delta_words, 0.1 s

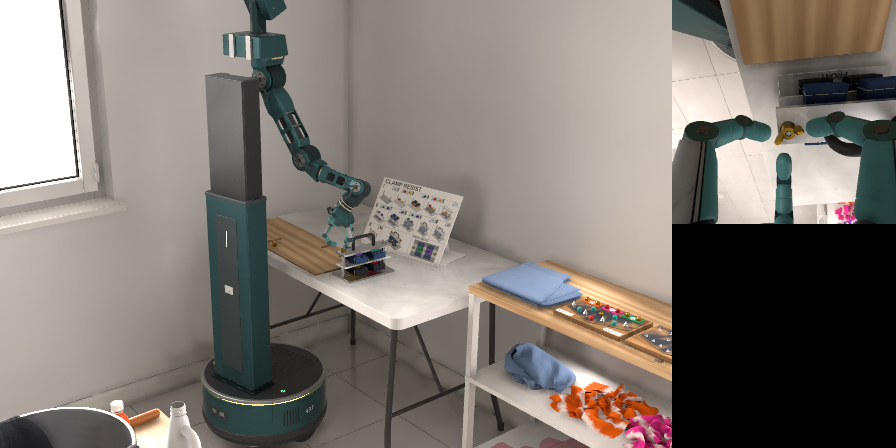R 17 1156 3153, 0 100 0, 100 0 -1, 42, tips 0 -25 136, 31 18 136, -24 14 137. Base. Camera 1288, 0 32 95, 100 0 0

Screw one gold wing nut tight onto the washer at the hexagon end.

R right 1 up 4 away 1 ccw 4 close 7t500501500i493495500m502499500 B500500500
